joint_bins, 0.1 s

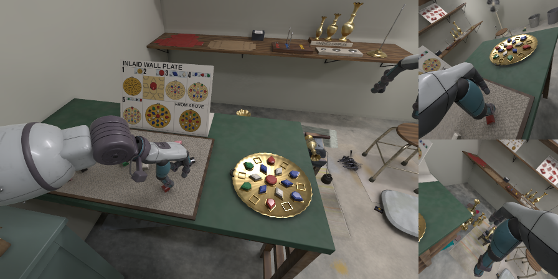R joints 55 91 -21 102 -95 63 -167, 643 -613 1140, 0 0 -100, 100 0 0, 119, tips 21 -13 152, 30 130 154, 6 130 155. L joints 96 53 -85 125 62 -51 24, 588 52 933, -1 -4 -100, -60 80 -3, 16, tips 21 -32 153, 23 -84 155, 8 -55 93. Torso joints 466. Base. Camera 206 -9 1433, 74 -8 -67, -11 -99 0

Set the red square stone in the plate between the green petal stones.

128 128 128 128 128 128 128 255 128 128 128 128 128 128 128 128 128 129 132 125 126 134 134 117 35 128 128 128 128 128 128 128 128 128 128 128 128 128
